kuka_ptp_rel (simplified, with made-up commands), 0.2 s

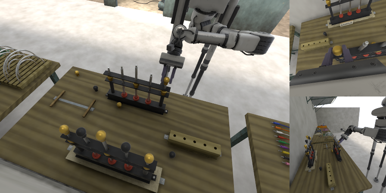R joints -52 102 79 136 120 86 -88, 709 -100 1075, 73 1 -69, 1 -100 0, 30. Torso joints 663. Base. Camera 1213 -74 1556, -61 -15 -78, -31 95 5

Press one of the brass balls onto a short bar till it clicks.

PTP_REL {A1 -0.18, A2 0.33, A3 -1.17, A4 -0.09, A5 -1.17, A6 0.26, A7 0.35}
GRIP(50.5)
